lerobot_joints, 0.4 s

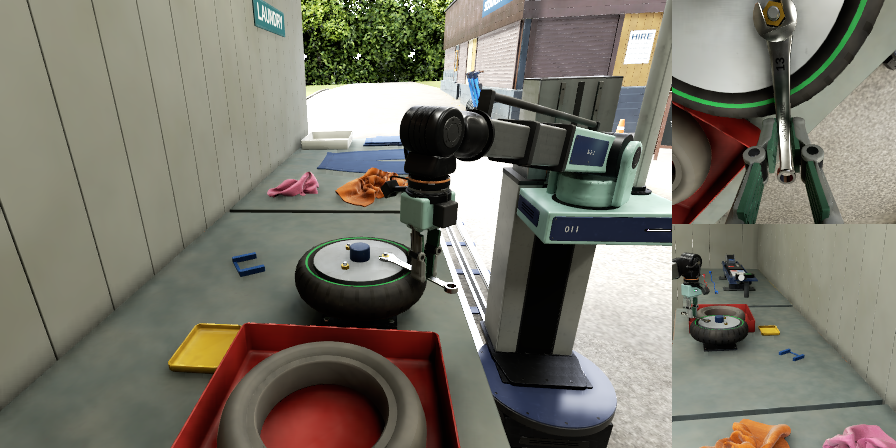R joints 44 101 122 122 0 -101 95, 549 -480 123, 0 0 -100, -65 76 0, 12. Torso joints 528. Base. Camera 1134 -547 429, -93 -13 -36, -12 99 -3
{"j1.pos": 43.9, "j2.pos": 100.9, "j3.pos": 122.3, "j4.pos": 122.3, "j5.pos": -0.1, "j6.pos": -100.8, "j7.pos": 95.2, "grip.pos": 13, "t1.pos": 527.9, "forward.pos": 0.0, "left.pos": 0.0, "turn_left.pos": 0.0}

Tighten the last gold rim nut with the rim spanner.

{"j1.pos": 42.9, "j2.pos": 101.0, "j3.pos": 120.1, "j4.pos": 120.0, "j5.pos": 0.0, "j6.pos": -101.1, "j7.pos": 93.8, "grip.pos": 0, "t1.pos": 527.8, "forward.pos": -0.1, "left.pos": 0.0, "turn_left.pos": 0.0}
